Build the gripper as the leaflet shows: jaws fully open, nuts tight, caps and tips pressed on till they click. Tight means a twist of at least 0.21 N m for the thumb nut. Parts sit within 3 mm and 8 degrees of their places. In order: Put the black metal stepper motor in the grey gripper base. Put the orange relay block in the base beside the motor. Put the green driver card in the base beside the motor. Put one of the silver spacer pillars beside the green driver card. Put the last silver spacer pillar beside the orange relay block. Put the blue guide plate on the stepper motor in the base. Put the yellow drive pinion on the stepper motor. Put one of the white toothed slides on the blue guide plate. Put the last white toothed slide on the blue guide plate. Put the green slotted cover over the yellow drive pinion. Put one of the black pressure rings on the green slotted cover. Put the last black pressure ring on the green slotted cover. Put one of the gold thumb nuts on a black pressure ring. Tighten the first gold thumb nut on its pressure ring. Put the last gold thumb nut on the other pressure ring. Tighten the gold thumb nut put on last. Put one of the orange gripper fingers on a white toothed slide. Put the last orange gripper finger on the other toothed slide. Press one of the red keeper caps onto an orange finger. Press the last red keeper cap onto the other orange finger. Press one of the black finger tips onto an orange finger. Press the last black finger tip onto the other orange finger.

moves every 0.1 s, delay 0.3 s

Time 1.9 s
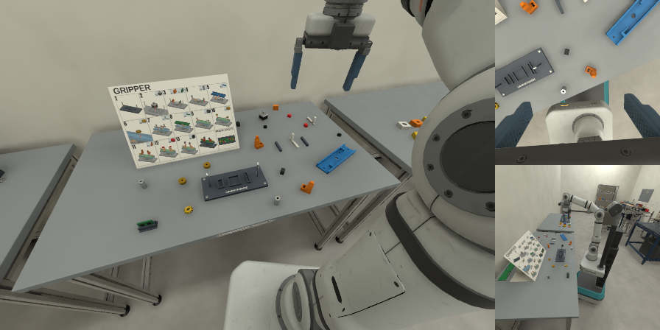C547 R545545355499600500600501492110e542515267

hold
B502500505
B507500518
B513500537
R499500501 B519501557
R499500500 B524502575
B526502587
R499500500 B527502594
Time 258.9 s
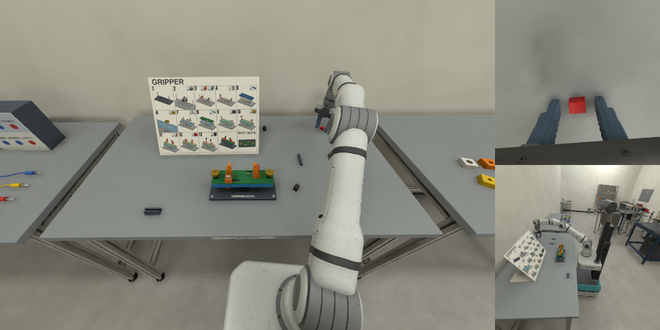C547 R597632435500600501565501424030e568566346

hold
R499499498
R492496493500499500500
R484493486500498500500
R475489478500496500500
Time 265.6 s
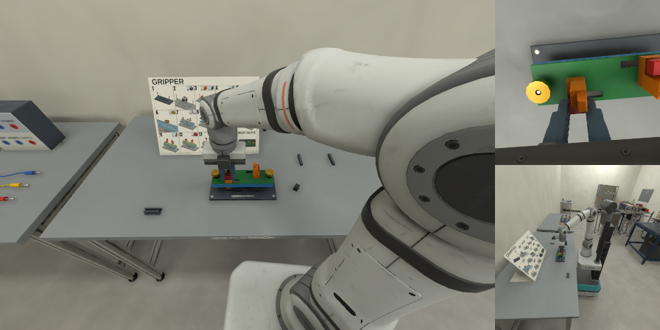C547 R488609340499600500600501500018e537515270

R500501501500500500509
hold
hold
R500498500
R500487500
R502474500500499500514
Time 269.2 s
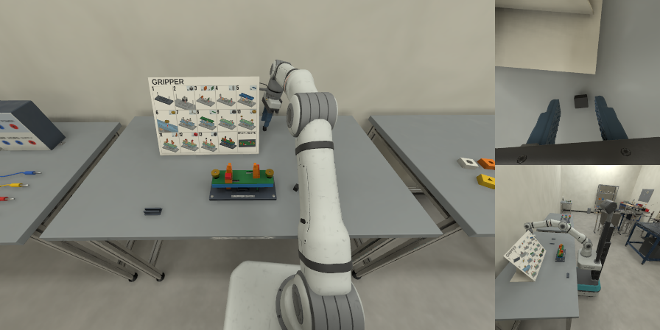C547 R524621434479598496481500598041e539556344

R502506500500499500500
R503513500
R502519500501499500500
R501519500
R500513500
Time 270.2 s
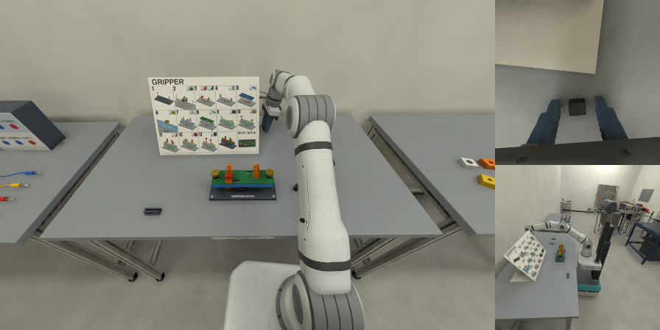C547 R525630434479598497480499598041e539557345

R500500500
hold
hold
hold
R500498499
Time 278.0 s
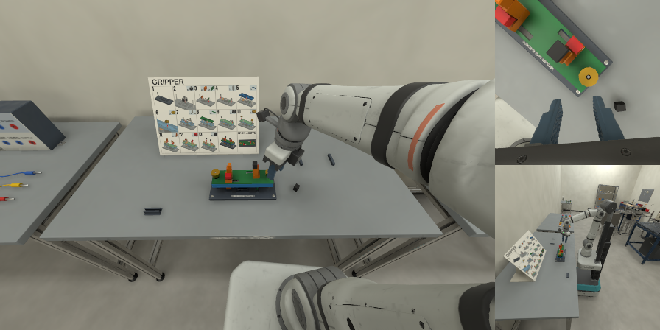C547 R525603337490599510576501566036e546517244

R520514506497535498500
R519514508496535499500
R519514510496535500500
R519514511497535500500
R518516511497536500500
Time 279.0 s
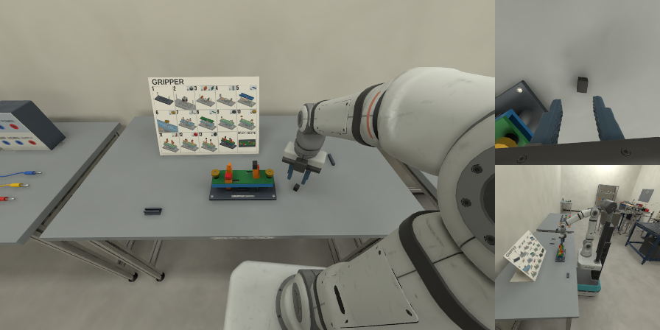C547 R545619344500600501585501447036e542515263

R500499500500500500500
hold
R500501500
R500507499500501500500
R500513498
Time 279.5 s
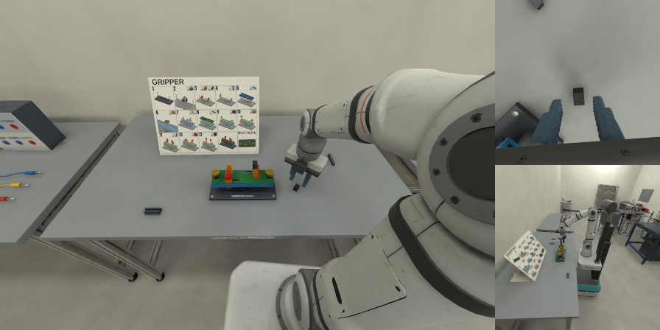C547 R546622345499600500579501438036e542515266

R500518498500501500500
R500519499
R500515500
R500508500
R500503499
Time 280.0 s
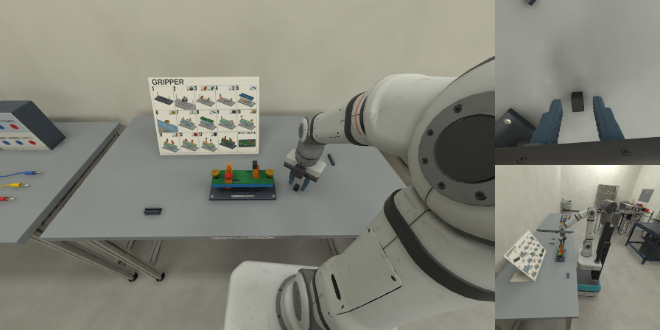C547 R546629344500600500578500437036e543515270

hold
hold
R500500500500500500470
hold
hold
hold
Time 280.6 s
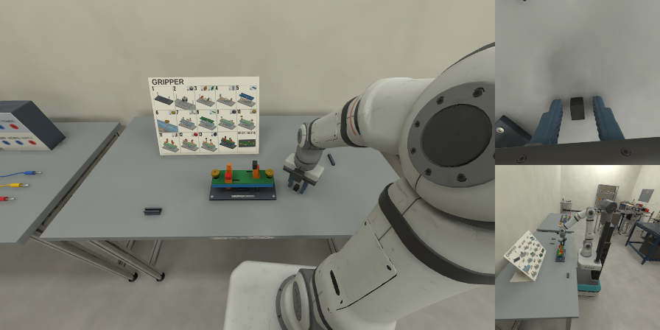C547 R546631344500600500578500437035e543515271

hold
hold
R500498500
R499490501
R497480502
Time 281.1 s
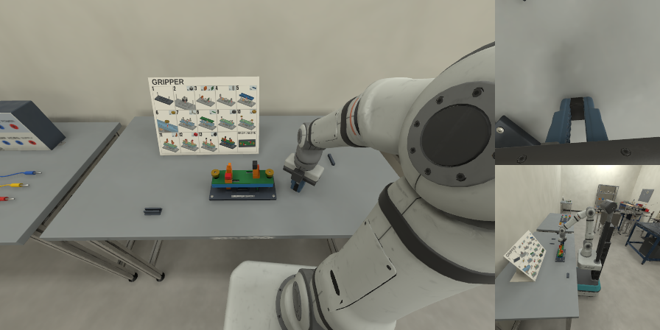C547 R546631344500600500578500437014e543515271

R491471504500497500500
R483467509500493500500
R472469514500490500500
R465471518500488500500
R460473519500486500500
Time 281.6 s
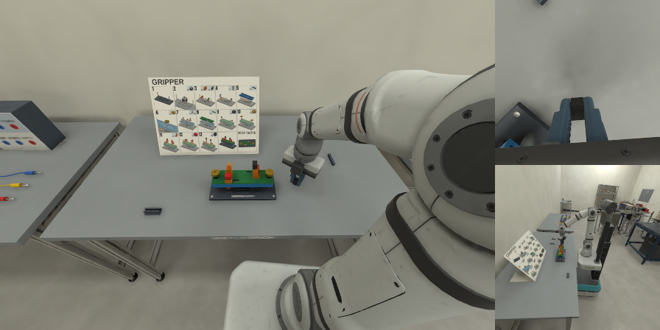C547 R543620347500600500581500441014e542515266

R458475518500484501500
R456477513500484501500
R456476507500484501500
R455476498500484500500
R455476492500485500500
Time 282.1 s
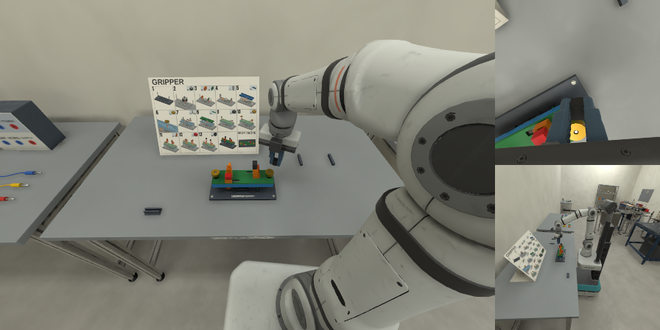C547 R522606356500600500593500464014e541515270

R457478489500486501500
R461481487500487501500
R465488487500490501500
R470495489499492500500
R480506494499495500500
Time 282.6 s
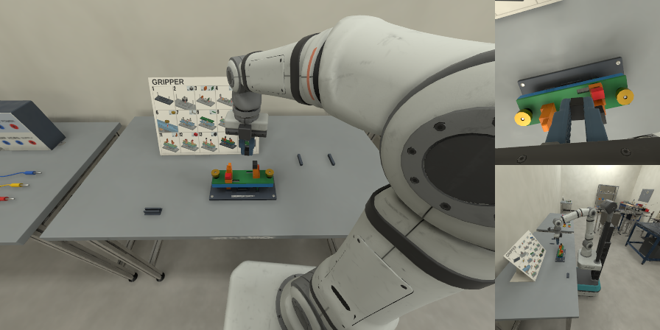C547 R499594352500600501600500491014e539515270

R490512497500497501500
R497510498
hold
hold
hold
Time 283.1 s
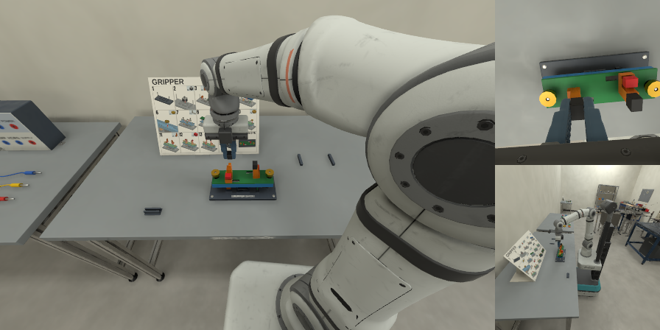C547 R489596349499600500600501500014e537515272

R500501497
R500503494500499500500
R500504492
R500503492499499499500
R500503495
R500503498
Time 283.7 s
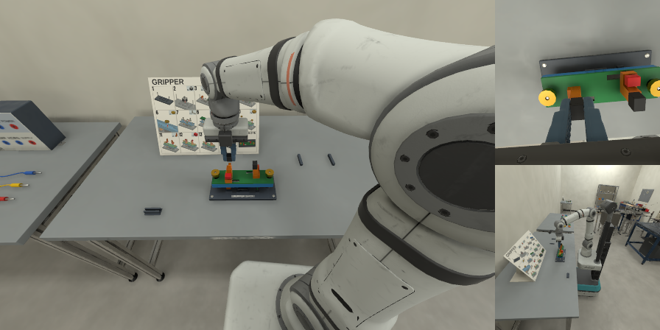C547 R489597347499600501600501500014e538515270

R501503500
R501503500
R500505500
R500507500
R500507500
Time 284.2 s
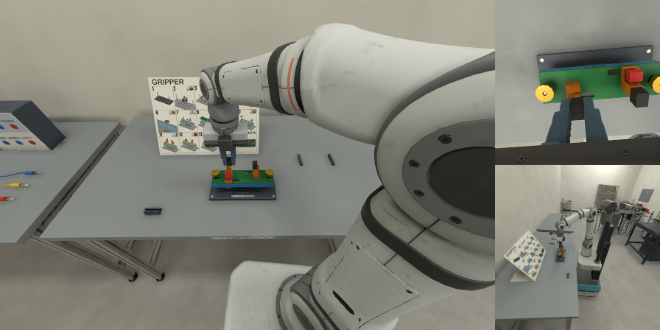C547 R489599345500600500600500501014e538515270

R500506500
R500504500
hold
hold
R500506500500500500500
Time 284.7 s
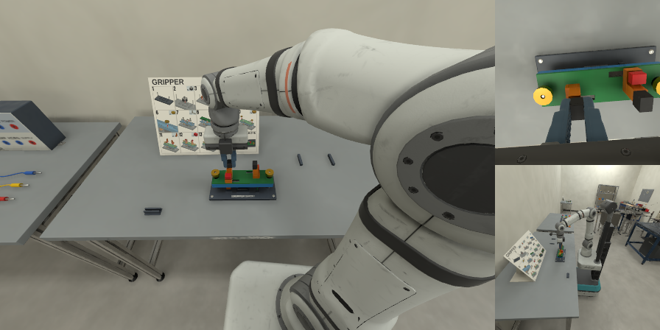C547 R489601346500600500600500501014e537515271

R500509500
R500510500
R500510500
R500508500
R500507500
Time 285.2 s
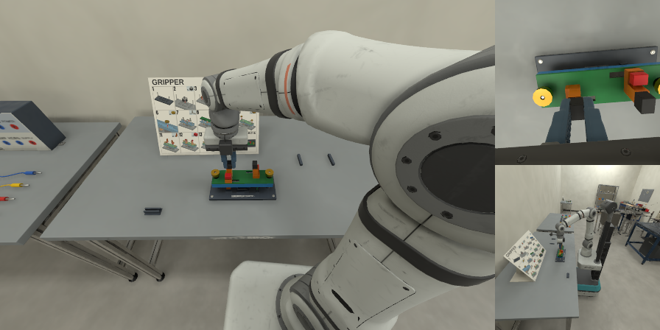C547 R489602346500600500600500501014e537515271

R500503500
R500500500
R500498500
R500496500
hold
hold
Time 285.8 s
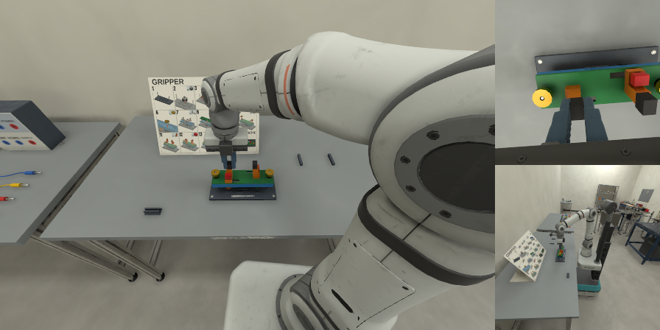C547 R489602345500600500600500501014e537515271

R500500500
R500501501500500500510
R500501501500500500509
hold
hold
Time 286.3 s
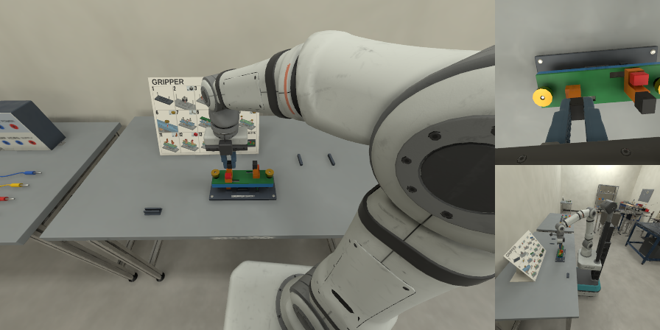C547 R489602346500600500600500501014e537515271

R500498499
R500489500
R501478499500500500540
R502468497500500500540
R504462493500500500540
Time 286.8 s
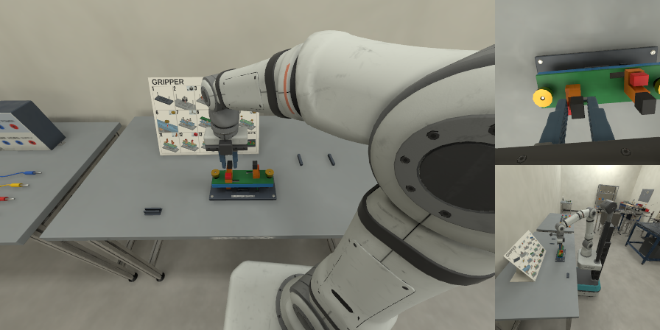C547 R489600346500600500600500501023e537515271

R509462486500500500540
R514466480500500500540
R516473476
R515481477
R513486480
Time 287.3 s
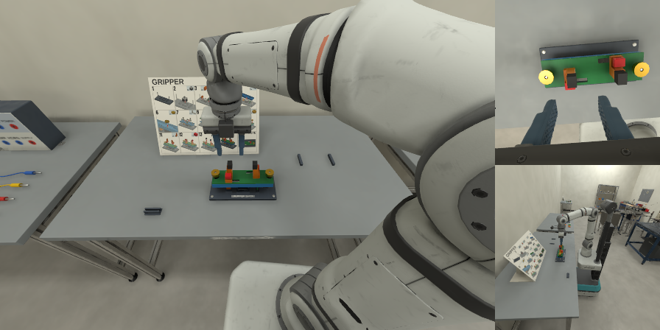C547 R493582340500600500600500501057e543515262

R510489485
R506494491
hold
hold
hold
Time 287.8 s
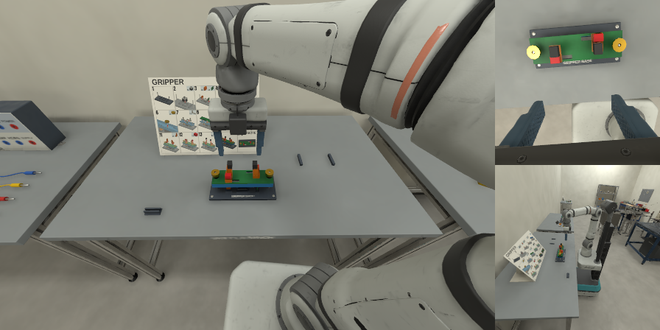C547 R499574331500600500600500501079e549516253

hold
hold
hold
hold
hold
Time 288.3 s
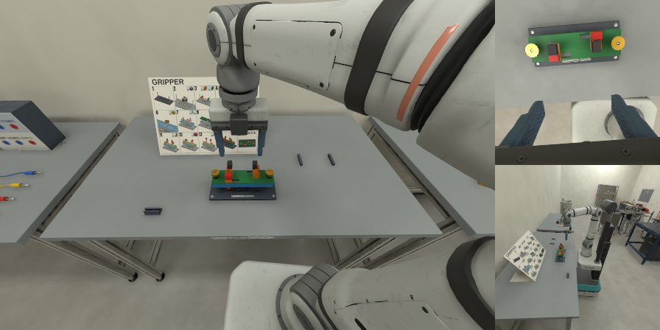C547 R499575331500600500600500501079e549516253

hold
hold
hold
hold
hold
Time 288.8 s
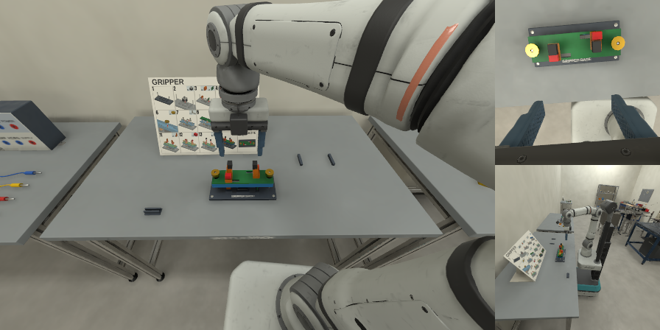C547 R499575331500600500600500501079e549516253

done
